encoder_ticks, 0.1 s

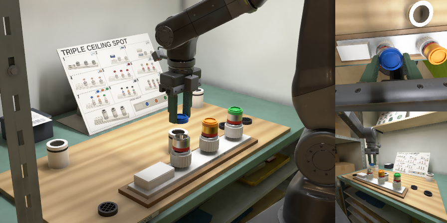R joints -21 17 102 0 61 16, 427 73 172, 0 -1 -100, 9 -100 1, 43. Torso joints 469. Base. Camera -293 792 574, 68 -64 -36, -68 -73 1
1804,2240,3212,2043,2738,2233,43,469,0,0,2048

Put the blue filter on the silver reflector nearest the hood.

1770,2221,3235,2047,2737,2264,33,469,0,0,2048
